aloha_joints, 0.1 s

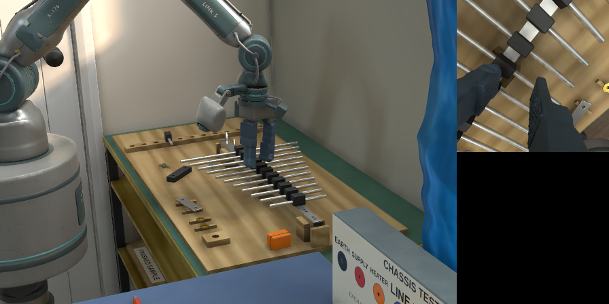R joints 16 38 99 -5 46 -133, 556 -165 110, -8 -4 -100, -86 -50 9, 37. Torso joints 147. Base. Camera 177 -1748 707, 19 92 -33, 97 -22 -5
[0.278, 0.665, 1.735, -0.080, 0.803, -2.313, 0.41, 0.147, 0.000, 0.000, 0.000]

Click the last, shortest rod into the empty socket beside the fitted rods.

[0.187, 0.616, 1.838, -0.077, 0.753, -2.353, 0.41, 0.147, 0.000, 0.000, 0.000]
